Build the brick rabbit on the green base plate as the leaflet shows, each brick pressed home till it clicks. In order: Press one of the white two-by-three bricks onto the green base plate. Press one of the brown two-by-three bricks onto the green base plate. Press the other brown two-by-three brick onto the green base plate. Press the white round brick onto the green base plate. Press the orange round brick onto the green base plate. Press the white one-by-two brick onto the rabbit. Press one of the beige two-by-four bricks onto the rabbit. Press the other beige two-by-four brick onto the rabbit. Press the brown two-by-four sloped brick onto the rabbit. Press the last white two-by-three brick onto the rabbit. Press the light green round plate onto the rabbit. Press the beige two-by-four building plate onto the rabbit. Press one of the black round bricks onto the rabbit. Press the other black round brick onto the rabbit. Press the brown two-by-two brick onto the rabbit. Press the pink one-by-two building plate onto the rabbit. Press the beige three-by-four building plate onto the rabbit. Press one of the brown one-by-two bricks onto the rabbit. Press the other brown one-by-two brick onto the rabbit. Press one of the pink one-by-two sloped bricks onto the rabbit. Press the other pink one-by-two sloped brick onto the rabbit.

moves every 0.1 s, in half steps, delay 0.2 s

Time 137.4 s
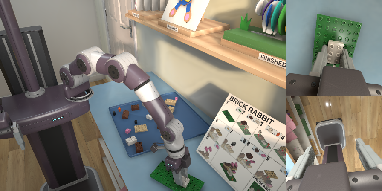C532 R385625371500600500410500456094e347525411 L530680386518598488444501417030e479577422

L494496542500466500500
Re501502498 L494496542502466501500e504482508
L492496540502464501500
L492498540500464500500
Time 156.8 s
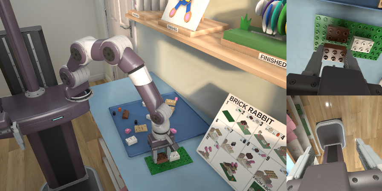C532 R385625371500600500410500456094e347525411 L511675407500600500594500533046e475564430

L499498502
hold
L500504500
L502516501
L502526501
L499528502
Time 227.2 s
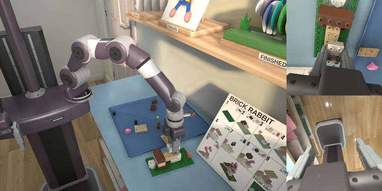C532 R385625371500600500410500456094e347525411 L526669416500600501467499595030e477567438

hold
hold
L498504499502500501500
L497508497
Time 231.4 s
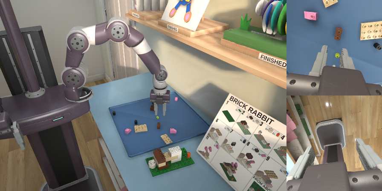C532 R385625371500600500410500456094e347525411 L514669479500600499401500510030e471557471

L492528532503482500500
L495516512
L497504503
hold
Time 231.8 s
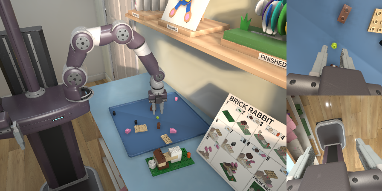C532 R385625371500600500410500456094e347525411 L511676490499600500401499489030e473562479

hold
L497508500
L497518500
L497528500
L497534500
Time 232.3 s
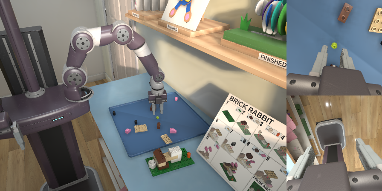C532 R385625371500600500410500456094e347525411 L511677490500600500401500489030e474563479

L497526500
L499512502
L497504500
hold
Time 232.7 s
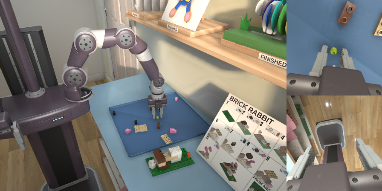C532 R385625371500600500410500456094e347525411 L511684490499600500401499489030e476568480

L498498499
L500498500498498499470
hold
hold
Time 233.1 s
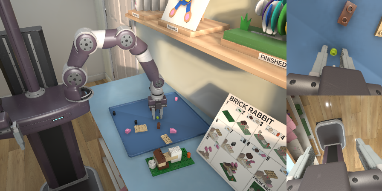C532 R385625371500600500410500456094e347525411 L511685490500600500401500489030e477568480

hold
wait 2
L498482499
L500464497
L508452478
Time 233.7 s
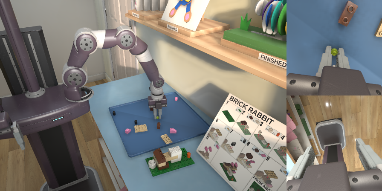C532 R385625371500600500410500456094e347525411 L511685490500600500401500488015e477568481

L517450454500496500500
L529468428500494500500
L537488409500492500500
L539498403500492500500
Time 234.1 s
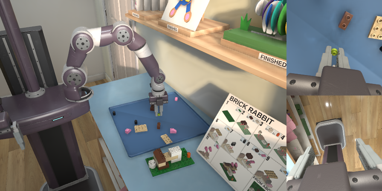C532 R385625371500600500410500456094e347525411 L513676485500600500401500487015e474562476

L539498403498492499500
L538500401497492500500
L539498400497492500500
L541498401498492499500
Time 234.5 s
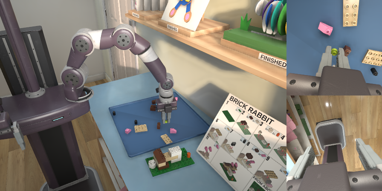C532 R385625371500600500410500456094e347525411 L522674465500600501402500481015e478564464

L539500403498492499500
L539500403498492499500
L539498403498492499500
L538498404498492499500
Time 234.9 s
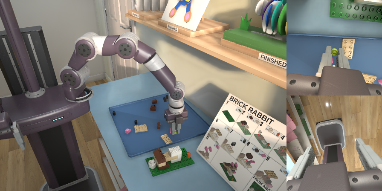C532 R385625371500600500410500456094e347525411 L532674444500600501403500475015e483569452

L535500412498492499500
L524508440498494499500
L514512467
L504508485
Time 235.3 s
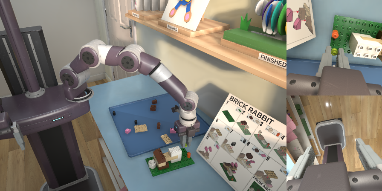C532 R385625371500600500410500456094e347525411 L540674423500600501405500469015e486578441

hold
hold
L499498502
hold
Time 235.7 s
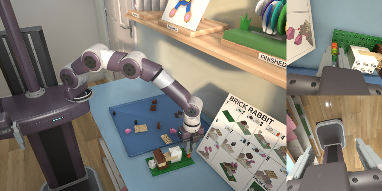C532 R385625371500600500410500456094e347525411 L542676419500600500405500468015e488582439

L499504502500498500500
L499508502
hold
hold
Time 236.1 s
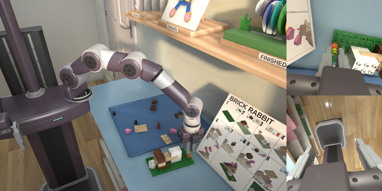C532 R385625371500600500410500456094e347525411 L542677419500600500405500467015e488583439

hold
hold
L494504501
L494510501
L497512500
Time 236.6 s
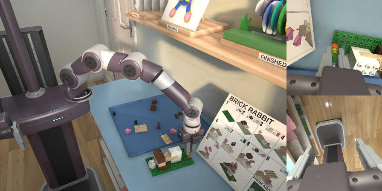C532 R385625371500600500410500456094e347525411 L543678419500600500405500467015e488583439

L499510502
L499508502
hold
hold
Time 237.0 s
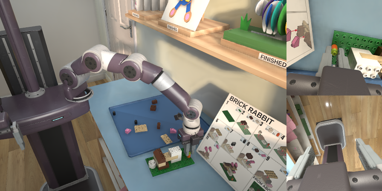C532 R385625371500600500410500456094e347525411 L542679419500600500405500467015e488585439

L496502502
L497498500
hold
L497498500500500500511
hold
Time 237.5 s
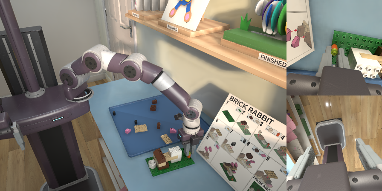C532 R385625371500600500410500456094e347525411 L542679419500600500405500467015e488584439

hold
L499496502
hold
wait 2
L497484500
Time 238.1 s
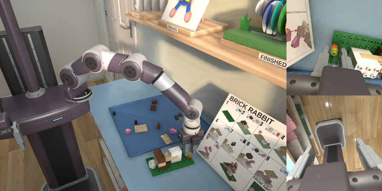C532 R385625371500600500410500456094e347525411 L543679419500600500405500467026e488584439

L496468502
L495444506
Re501498498 L490426512500498500500e489436509
L477420528500496500500e480420517
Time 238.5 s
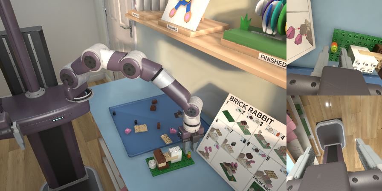C532 R385625371500600500410500456094e347525411 L542675419500600500405500467026e488582439

Re500502500 L463432545500496500500e471420528
L453468560500494500500
L446506567500492503520
L446532567500494503500
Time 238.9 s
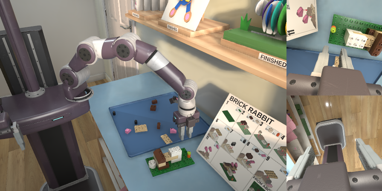C532 R385625371500600500410500456094e347524411 L537660426501600500406501465026e483566443

L449548564502494501500
L450552560500494500500
L455548554500494500500
L469536537
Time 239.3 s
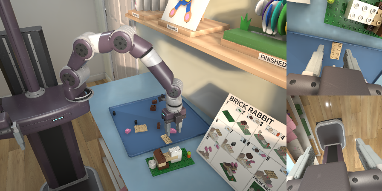C532 R385625371500600500410500456094e347525411 L526669440500600500408500460046e479561450

L483526517
L492514506
hold
hold
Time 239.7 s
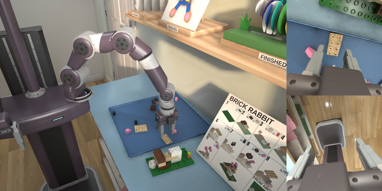C532 R385625371500600500410500456094e347525411 L520676446500600500409500458046e480563454

hold
L498506499
L498518499
L497528500
L496534502
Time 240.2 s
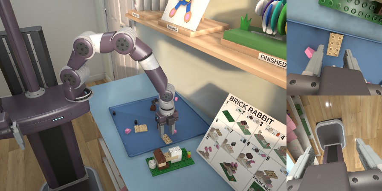C532 R385625371500600500410500456094e347525411 L520677446500600500409500458046e480564454

L497524500
L497512500
hold
hold
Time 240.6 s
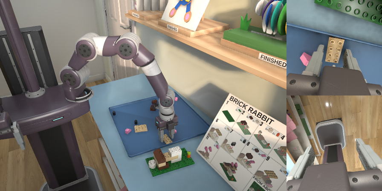C532 R385625371500600500410500456094e347525411 L520684446500600500409500458046e483569453

L499498502501500498460
L499498502500500500460
L497498500500500500468
hold
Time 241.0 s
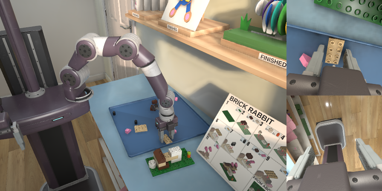C532 R385625371500600500410500456094e347525411 L520685446500600500409500458031e483569453

hold
hold
L499482502
L498460499500498500500
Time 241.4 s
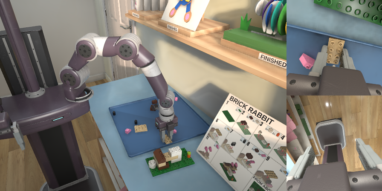C532 R385625371500600500410500456094e347525411 L520685446500600500409500458031e483569453

L502432491500488500500
L503416481500476500500
L506428468500458500500
L509450458499442502500
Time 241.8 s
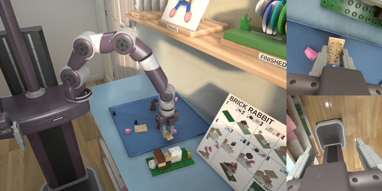C532 R385625371500600500410500456094e347525411 L520674445500600500412501453031e480563453

L511472452499434502500
L513486451500432500500
L511494452500434500500
L510496454498434499500
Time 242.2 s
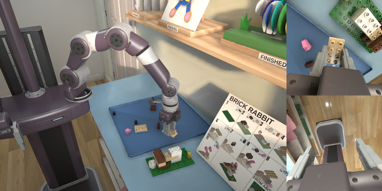C532 R385625371500600500410500456094e347525411 L523665436500600501440500420031e477558449

L510496454498432499500
L511496452498432499500
L510496451498434499500
L509498455498436499500
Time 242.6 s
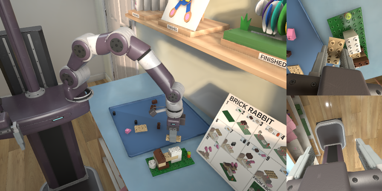C532 R385625371500600500410500456094e347525411 L526665425500600501487501401031e478561443

L505504465500450500500
L505510478498468499500
L501508490498486499500
L498502499500496500500
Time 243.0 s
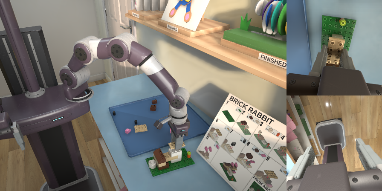C532 R385625371500600500410500456094e347525411 L528665416499600501529501404031e479564438

hold
hold
L494502501
L494508501
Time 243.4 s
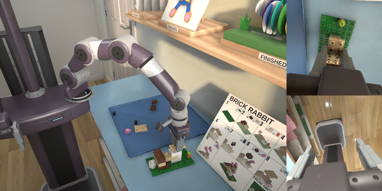C532 R385625371500600500410500456094e347525411 L529666416500600500533501405031e480566437

L496506499
hold
hold
hold
